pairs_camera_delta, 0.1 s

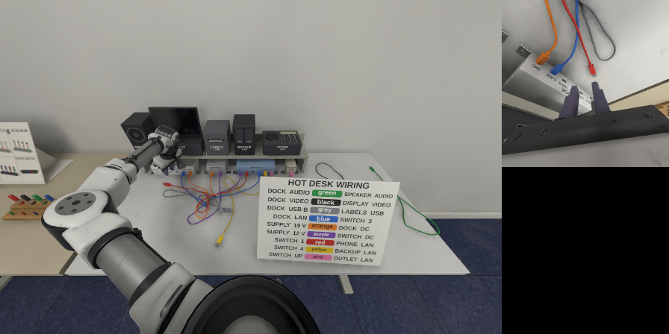R -382 17 779, -33 58 74, -41 62 -67, 25. Base. Head 0 43. Camera 641, 0 -73 -68

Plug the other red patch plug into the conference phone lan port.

position x=-27 y=+20 z=+16 rotation rx=+0.0 ry=-3.9 rz=-2.9 | base forward=+0 left=+0 turn_left=+0.0
